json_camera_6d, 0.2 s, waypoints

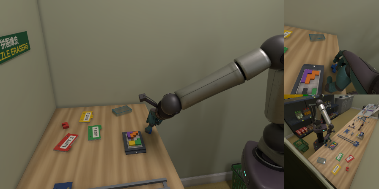R 19 150 817, -42 81 42, 12 -40 91, 31, tips 15 15 107, 16 78 107, 6 44 74, -10 40 66, -21 39 60. Base. Camera 512, 4 -91 -41
{"arm": {"position": [0.019, 0.150, 0.817], "rotation": [-0.902, -0.427, -0.069, 0.121, -0.403, 0.907], "gripper": 0.031, "thumb": [0.015, 0.015, 0.107], "index": [0.016, 0.078, 0.107], "middle": [0.006, 0.044, 0.074], "ring": [-0.010, 0.040, 0.066], "little": [-0.021, 0.039, 0.060]}, "base": [0.000, 0.000, 0.000]}

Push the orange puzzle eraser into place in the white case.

{"arm": {"position": [-0.024, 0.173, 0.769], "rotation": [-0.916, -0.287, -0.282, -0.186, -0.318, 0.929], "gripper": 0.031, "thumb": [0.015, 0.015, 0.107], "index": [0.016, 0.079, 0.107], "middle": [0.006, 0.043, 0.073], "ring": [-0.010, 0.040, 0.066], "little": [-0.021, 0.039, 0.060]}, "base": [0.001, 0.000, 0.000]}
